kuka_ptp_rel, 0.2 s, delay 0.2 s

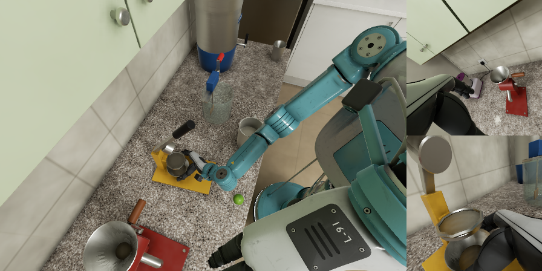R joints 34 8 -33 54 -41 -77 163, 593 -335 41, 77 -24 -59, -30 -95 0, 84, tips 14 -4 124, 21 99 125, 4 91 125. L joints 113 5 -71 64 68 -98 55, 552 13 522, 0 0 -100, -100 0 0, 96, tips 15 12 123, 21 -106 124, 4 -106 125. Torso joints 433. Camera 618 0 796, -20 -49 -85, -92 40 -1

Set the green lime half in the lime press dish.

R: GRIP(96.0)
R: SET_thumb({thumb_x 0.5, thumb_y -2.2, thumb_z -0.5})
R: SET_index({index_x 0.0, index_y 2.5, index_z -0.5})
R: SET_middle({middle_x 0.0, middle_y 3.4, middle_z 0.0})
